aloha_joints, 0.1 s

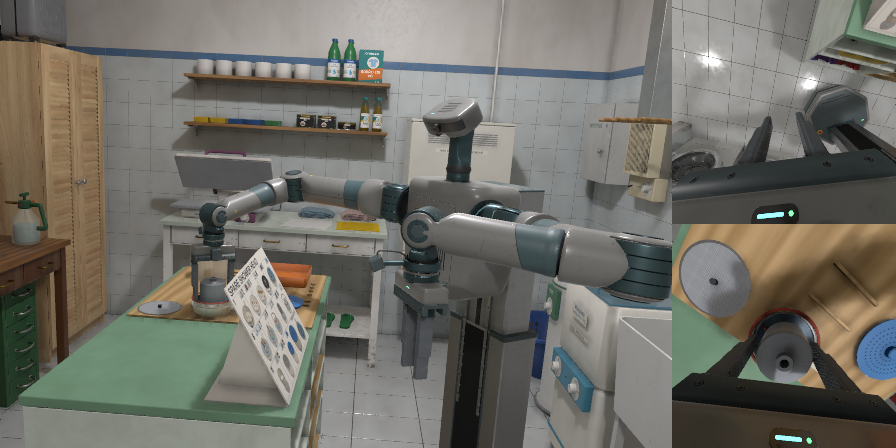R joints 94 70 -106 94 -90 77 114, 564 -530 67, 0 0 -100, -100 0 0, 98. L joints 108 75 -100 129 -82 93 -136, 437 393 200, 0 0 -100, -17 -99 0, 44. Torso joints 733. Base. Camera 1033 1199 640, -45 -87 -18, -89 45 5
[1.882, 1.305, -1.739, 2.244, -1.427, 1.625, -2.378, 0.35, 1.633, 1.220, -1.849, 1.638, -1.568, 1.349, 1.985, 0.77, 0.733, 0.000, 0.000, 0.000]

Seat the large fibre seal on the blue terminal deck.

[1.882, 1.305, -1.739, 2.244, -1.427, 1.625, -2.378, 0.35, 1.632, 1.220, -1.849, 1.637, -1.568, 1.350, 1.983, 0.73, 0.733, 0.000, 0.000, 0.000]
